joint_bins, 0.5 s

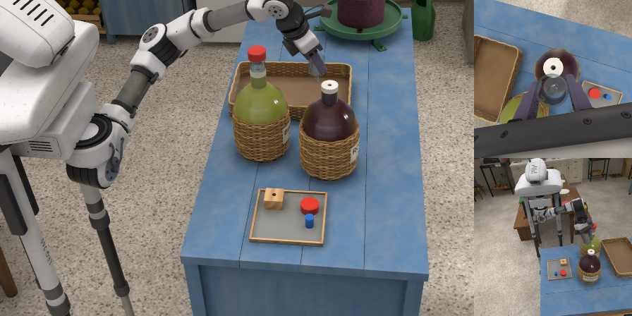R joints -77 112 67 82 88 95 -41, 748 322 1218, 37 23 -90, 54 -84 0, 41. Torso joints 631. Base. Camera 904 -1143 2167, -20 74 -65, 98 19 -7

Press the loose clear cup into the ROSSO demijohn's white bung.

141 124 139 107 136 120 139 79 128 128 128 128
